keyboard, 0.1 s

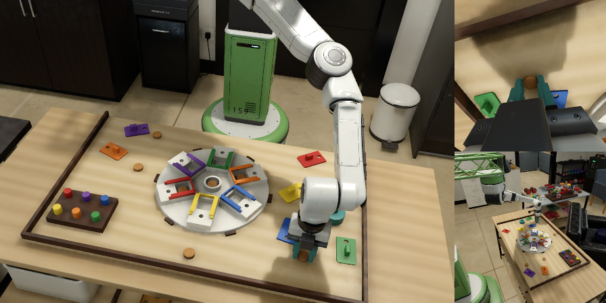R 219 954 668, 0 100 0, -96 0 27, 29. Base. Camera 986, 2 67 74, 100 -3 0

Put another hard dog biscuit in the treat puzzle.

> r8 w1 e1 x4
